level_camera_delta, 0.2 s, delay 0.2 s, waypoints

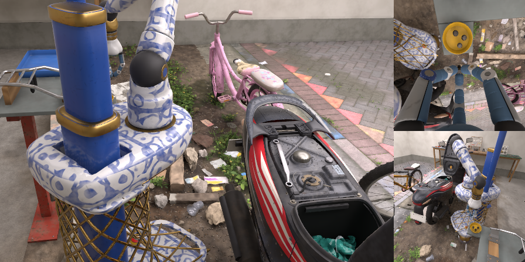R -325 574 1488, -2 100 7, 41 -6 91, 7, tips 0 -12 145, 11 6 146, -9 5 146. Base. Camera 705, 1 49 87, 100 -3 0

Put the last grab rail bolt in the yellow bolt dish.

R475529489491512499493t500509495i489489492m510497495 B500500500
